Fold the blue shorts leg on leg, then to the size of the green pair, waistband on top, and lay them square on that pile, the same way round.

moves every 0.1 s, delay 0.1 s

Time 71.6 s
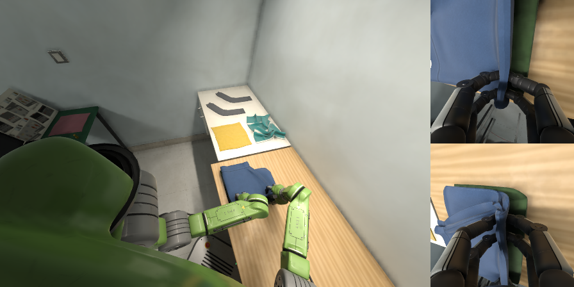C551 R578702319492594533523534409003t519490645i518509645m482509645r482491645e553638227 L535702308492594533522534409003t518510645i518492644m482489645r482510644e468628265

hold
hold
hold
R500500498 L499500497
R500501497 L499501496
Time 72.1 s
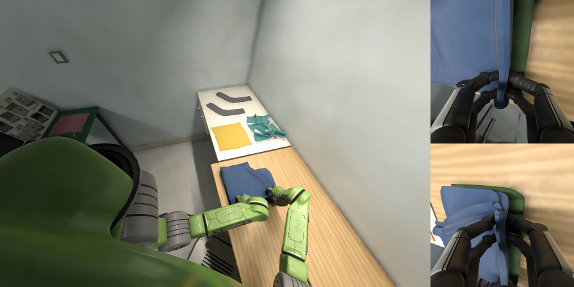C551 R579704318492594534523535409003t519490645i518509645m482509645r482491645e553640226 L535704307492594534522535409003t518510645i518492644m482489645r482510644e468629265

R500502495 L500502495499500500500
R501502495499500500500 L500502494
R501502495 L500502493
R501501495 L500502494
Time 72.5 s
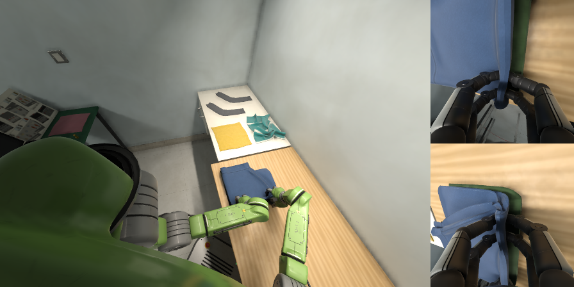C551 R579705316492594533523534409003t519490645i518509645m482509645r482491645e552641225 L535705306492594533522534409003t518510645i518492644m482489645r482510644e468629265

R501502495 L500502495499499500500
R501501496 L500501495
R500501497 L499501496
hold
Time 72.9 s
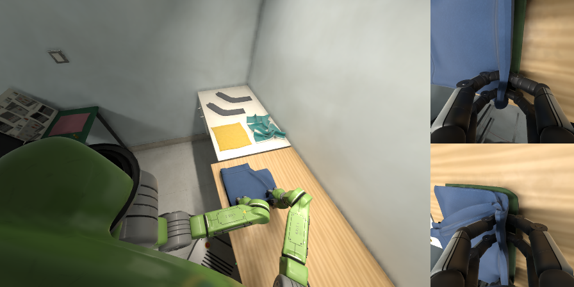C551 R579705315492594533523534409003t519490645i518509645m482509645r482491645e552641224 L536705304492594533523534409003t518510645i518492644m482489645r482510644e468629265

Re501511501
hold
Rt499521488i500471482m500470482r500529482
R500500498499500500500t499519490i500474485m500473485r500526485 L499501498499500499500
R500500498498499500500t499518491i500475486m500475486r500524486 L499501497t500481490i500526486m500529484r500472485
R500500498t499513494i500481491m500481491r500518491 L499501497498500499500t500485493i500521490m500523488r500477489
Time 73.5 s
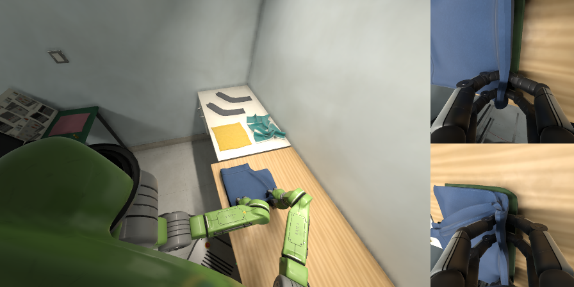C551 R579705314492594533523534409003t519490645i518509645m482510645r482491645e552641224 L536705304492594532523533409003t518510645i518492644m482489645r482510644e468629265

R500500498499500500500t500502499i500495498m500495498r500504498 Lt500487494i500518491m500521490r500480490
R500500497498500500500t500495501i500506501m500505501r500494501 L499501497t501491496i500513495m500515494r500485494
Rt500495501i500506501m500506501r500493501 L499501497498500500500t501499499i500501500m500503499r500497499
R500500498499500499500t500491502i500510501m500510501r500490502 L499500497t501507501i500491502m500493501r500507501
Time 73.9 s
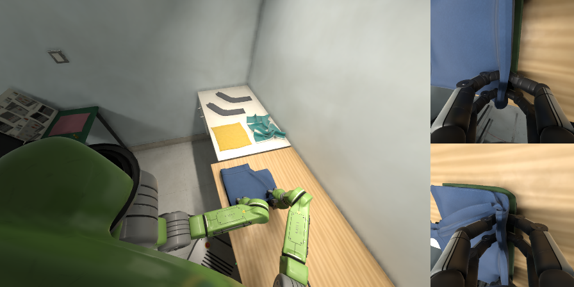C551 R579705314492595531523532408005t519489645i518510646m482510646r482490645e552641225 L536705303493595531523532408004t518511645i518491644m482489645r482511645e468629264

R500500498499500499500t500494501i500507500m500507500r500493501 L500500497498500499500t500505501i500492502m500494501r500506501
R500500498498500499500t500491500i500506500m500506500r500494500 Lt500509501i500488502m500490501r500511501
R499499498t500497500i500502500m500502500r500498500 L500500498498500499500t500504500m500493501r500505501
R499499498498500500500t500496500i500504500m500504500r500495500 Lt500506500i500491500m500491500r500507500
